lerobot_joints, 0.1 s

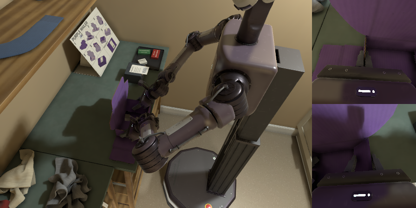R joints 41 35 -85 103 -10 -66 94, 488 -41 851, 64 5 -76, 4 -100 -3, 46. L joints 63 43 -115 104 -6 -61 117, 496 154 824, 69 7 -73, 9 -100 0, 2. Torso joints 804. Base. Camera 185 756 1823, 15 -64 -75, -96 -27 4
{"right_j1.pos": 41.1, "right_j2.pos": 34.5, "right_j3.pos": -84.9, "right_j4.pos": 103.3, "right_j5.pos": -10.0, "right_j6.pos": -65.9, "right_j7.pos": 94.4, "right_grip.pos": 42, "left_j1.pos": 62.9, "left_j2.pos": 43.2, "left_j3.pos": -114.8, "left_j4.pos": 103.9, "left_j5.pos": -6.1, "left_j6.pos": -60.8, "left_j7.pos": 116.7, "left_grip.pos": 2, "t1.pos": 803.5, "forward.pos": 0.0, "left.pos": 0.0, "turn_left.pos": 0.0}

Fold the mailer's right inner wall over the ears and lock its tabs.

{"right_j1.pos": 38.9, "right_j2.pos": 33.3, "right_j3.pos": -81.5, "right_j4.pos": 101.8, "right_j5.pos": -14.0, "right_j6.pos": -66.4, "right_j7.pos": 94.5, "right_grip.pos": 42, "left_j1.pos": 63.2, "left_j2.pos": 42.4, "left_j3.pos": -116.7, "left_j4.pos": 102.9, "left_j5.pos": -4.1, "left_j6.pos": -59.8, "left_j7.pos": 116.0, "left_grip.pos": 0, "t1.pos": 802.7, "forward.pos": 0.0, "left.pos": 0.1, "turn_left.pos": 0.0}
